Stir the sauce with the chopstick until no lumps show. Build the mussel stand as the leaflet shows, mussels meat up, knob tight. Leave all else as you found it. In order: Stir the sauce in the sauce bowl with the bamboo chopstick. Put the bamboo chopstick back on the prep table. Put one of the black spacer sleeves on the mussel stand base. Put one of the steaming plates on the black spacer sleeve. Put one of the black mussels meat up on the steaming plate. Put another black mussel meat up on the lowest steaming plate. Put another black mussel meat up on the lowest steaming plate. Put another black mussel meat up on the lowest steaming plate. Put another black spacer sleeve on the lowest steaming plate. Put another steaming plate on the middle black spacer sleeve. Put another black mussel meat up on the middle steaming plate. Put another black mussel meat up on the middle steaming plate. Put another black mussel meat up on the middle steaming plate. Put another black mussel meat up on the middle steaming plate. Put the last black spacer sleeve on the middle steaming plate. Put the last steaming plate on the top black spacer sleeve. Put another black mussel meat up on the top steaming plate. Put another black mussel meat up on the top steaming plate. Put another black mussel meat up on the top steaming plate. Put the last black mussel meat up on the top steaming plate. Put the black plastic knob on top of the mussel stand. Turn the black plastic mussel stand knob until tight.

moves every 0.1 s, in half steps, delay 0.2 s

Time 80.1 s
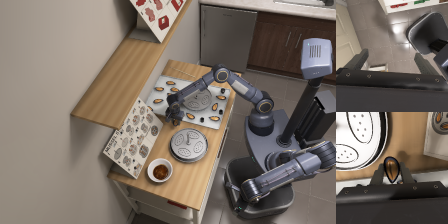C554 R476861485500600500408500540036e545774512 L554835348493600505557500582110e627747368

R510506409498504499500
R502510420498504499500
R499514444
R498516468499502502500
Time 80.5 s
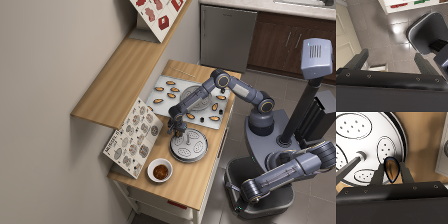C554 R479862465500600500410500543036e543774501 L554835348493600505557500582110e627747368

R499518488
R501518498500500500513
hold
R502502501
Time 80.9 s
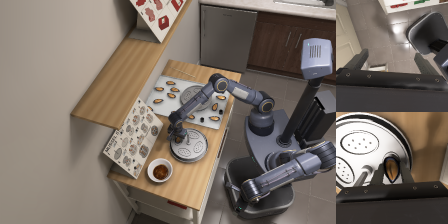C554 R478866458500600500410500544036e541777496 L554835348493600505557500582110e627747368

hold
hold
hold
hold
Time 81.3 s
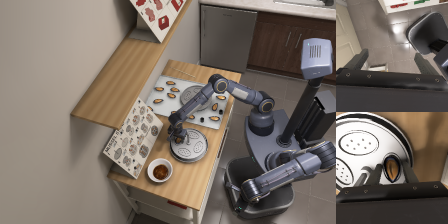C554 R479867458500600500410500544049e541777496 L554835348493600505557500582110e627747368

hold
hold
hold
R501498503
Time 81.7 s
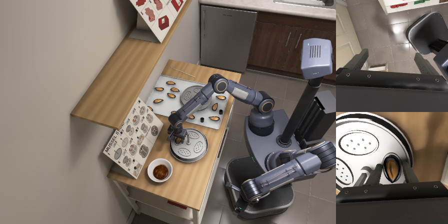C554 R479867458500600500410500544049e541777496 L554835348493600505557500582110e627747368

hold
hold
hold
R504488502
